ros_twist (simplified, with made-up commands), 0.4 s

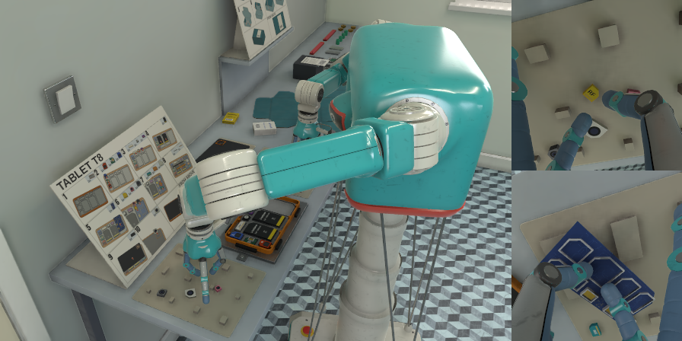R 225 -261 57, 0 1 -100, 98 21 0, 16, tips 0 -14 123, 84 0 118, 0 15 123, -81 0 120. L 432 249 37, -1 -1 -100, -96 -27 1, 18, tips 0 16 123, 90 0 114, 0 -16 123, -96 0 109. Base. Camera 195 958 837, 13 -81 -57, -99 -15 -1

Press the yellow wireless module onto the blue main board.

right_twist: {linear: {x: 0.059, y: 0.145, z: 0.008}, angular: {x: 0.01, y: -0.03, z: 1.81}}
right_gripper: {position: 0.001}
right_thumb: {thumb_x: 0.000, thumb_y: 0.000, thumb_z: 0.000}
right_index: {index_x: -0.006, index_y: 0.000, index_z: 0.005}
right_middle: {middle_x: 0.000, middle_y: 0.000, middle_z: 0.000}
right_ring: {ring_x: -0.002, ring_y: 0.000, ring_z: -0.003}
left_twist: {linear: {x: 0.000, y: 0.000, z: 0.000}, angular: {x: 0.00, y: 0.00, z: 0.00}}
left_gripper: {position: 0.018}
left_thumb: {thumb_x: 0.000, thumb_y: 0.000, thumb_z: 0.000}
left_index: {index_x: 0.000, index_y: 0.000, index_z: 0.000}
left_middle: {middle_x: 0.000, middle_y: 0.000, middle_z: 0.000}
left_ring: {ring_x: 0.000, ring_y: 0.000, ring_z: 0.000}
cmd_vel: {linear: {x: 0.000, y: 0.000}, angular: {z: 0.000}}
